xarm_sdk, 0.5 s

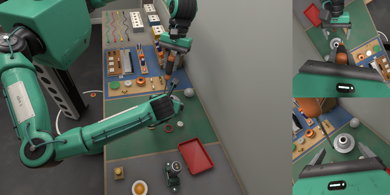R 663 -130 913, 1 70 -71, 100 -2 -1, 110. L 643 -72 1060, -2 -32 -95, -98 19 -4, 29. Base. Camera 709 -579 1497, -19 59 -78, 95 32 0
right.set_servo_cartesian([663.4, -130.0, 912.8, -178.8, -44.6, 87.9])
right.set_gripper_position(850)
left.set_servo_cartesian([642.5, -71.9, 1059.9, -177.3, -18.6, -101.8])
left.set_gripper_position(223)
base.move(0.0, 0.0, 0.0)

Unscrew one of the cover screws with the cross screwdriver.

right.set_servo_cartesian([671.3, -132.5, 894.8, -179.7, -44.3, 87.9])
left.set_servo_cartesian([684.1, -92.0, 1060.0, -174.2, -3.0, -156.1])
left.set_gripper_position(0)
base.move(-0.1, 0.0, 0.0)
